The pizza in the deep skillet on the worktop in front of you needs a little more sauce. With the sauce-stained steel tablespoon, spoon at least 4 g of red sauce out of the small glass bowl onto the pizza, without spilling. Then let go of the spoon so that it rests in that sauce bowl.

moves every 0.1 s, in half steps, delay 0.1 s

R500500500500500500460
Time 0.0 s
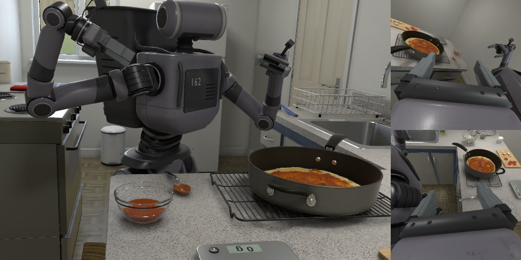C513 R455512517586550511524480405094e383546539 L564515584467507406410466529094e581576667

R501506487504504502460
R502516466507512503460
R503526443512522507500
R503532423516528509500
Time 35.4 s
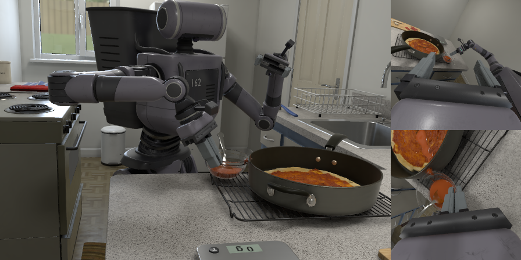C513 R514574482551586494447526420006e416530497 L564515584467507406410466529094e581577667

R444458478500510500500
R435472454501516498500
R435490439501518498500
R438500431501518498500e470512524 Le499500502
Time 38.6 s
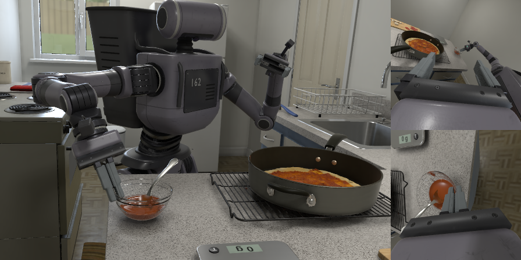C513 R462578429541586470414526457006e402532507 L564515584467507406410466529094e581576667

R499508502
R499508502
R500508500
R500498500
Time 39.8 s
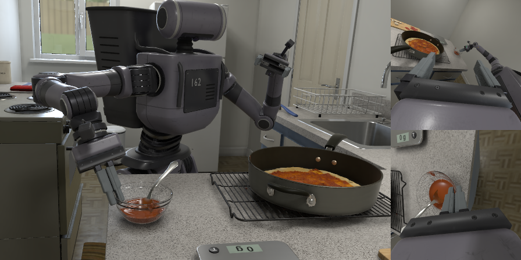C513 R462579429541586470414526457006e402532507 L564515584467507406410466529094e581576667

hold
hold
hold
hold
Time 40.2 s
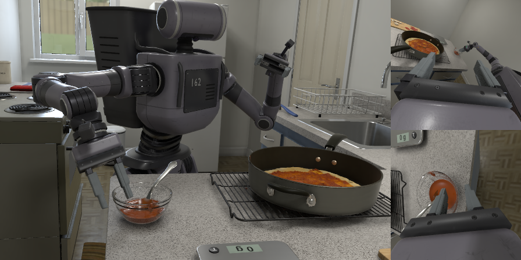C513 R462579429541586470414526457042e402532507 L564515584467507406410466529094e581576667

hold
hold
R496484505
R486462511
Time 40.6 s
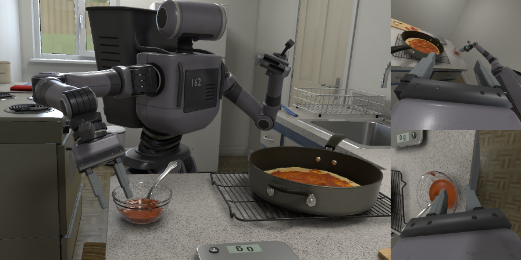C513 R461579429541586470414526457042e402532507 L564515584467507406410466529094e581576667

R477442523
R470430537
R470430553
R471438566
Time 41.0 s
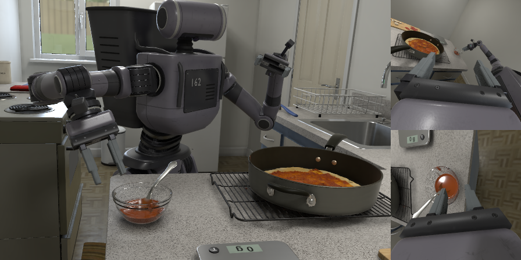C513 R457566435541586470414526457042e398533511 L564515584467507406410466529094e581576667

R475452561e470512537
R482466547e479512528
R491482526e489506515
Re499504502
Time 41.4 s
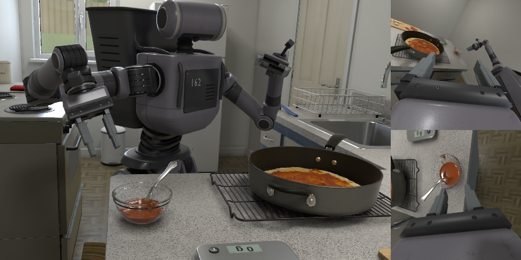C513 R452557447541586469414526457042e392535518 L564515584467507406410466529094e581577667

hold
hold
hold
hold
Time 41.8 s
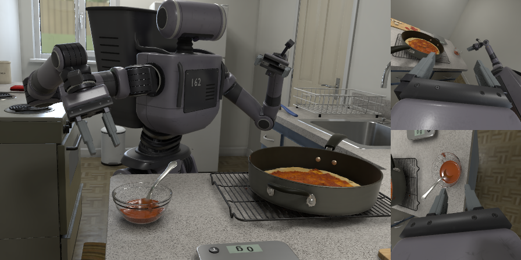C513 R452557447541586470414526457042e392535519 L564515584467507406410466529094e581576667

hold
hold
hold
hold
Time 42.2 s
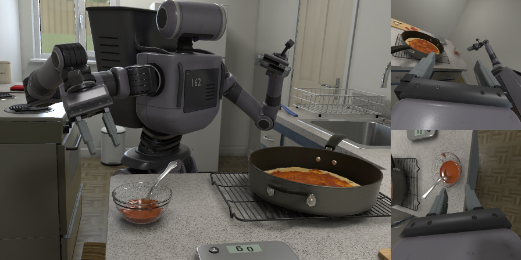C513 R452557447541586470414526457042e392535519 L564515584467507406410466529094e581576667

hold
hold
hold
hold
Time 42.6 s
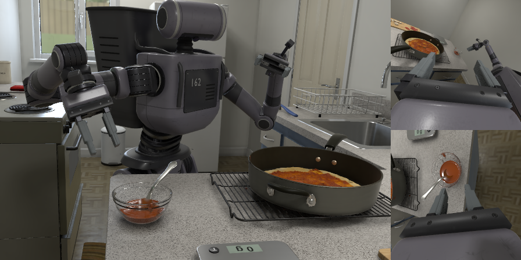C513 R452557447541586470414526457042e392535519 L564515584467507406410466529094e581576667

hold
hold
hold
hold
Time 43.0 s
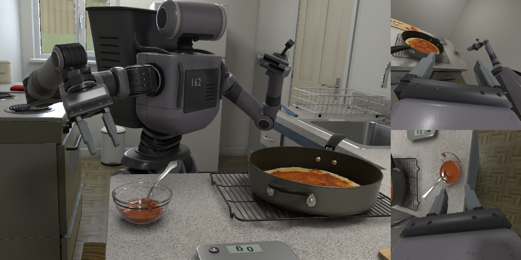C513 R452557447541586470414526457042e392535519 L564515584467507406410466529094e581576667

done
